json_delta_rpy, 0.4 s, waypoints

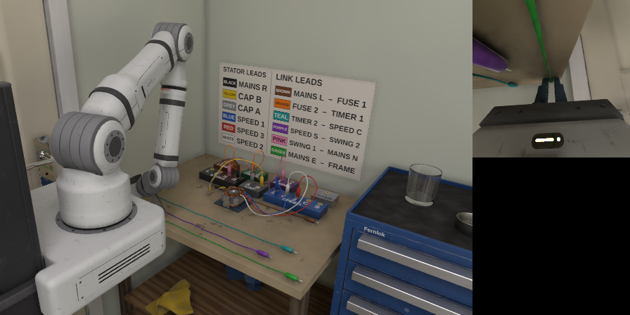R 342 261 17, 1 81 -58, -100 2 1, 11. Base. Camera -376 -642 602, 78 52 -36, 56 -82 3

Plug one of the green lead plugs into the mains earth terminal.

{"arm": {"position": {"x": 1.0, "y": -1.1, "z": 9.8}, "grip": 0.00}, "base": {"forward": 0.1, "left": 0.0, "turn_left": 0.0}}
